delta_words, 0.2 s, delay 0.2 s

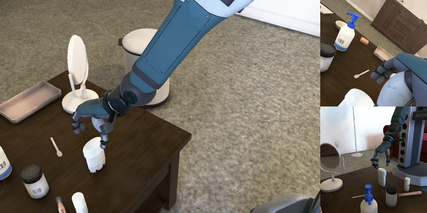R -178 555 519, -16 99 -5, -82 -11 56, 70, tips 15 4 124, 22 89 125, 4 89 125. Camera 683, 0 66 75, 100 0 0

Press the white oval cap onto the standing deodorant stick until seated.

R left 27 up 1 away 20 cw 1 open 1t500501500i500500500m500501500
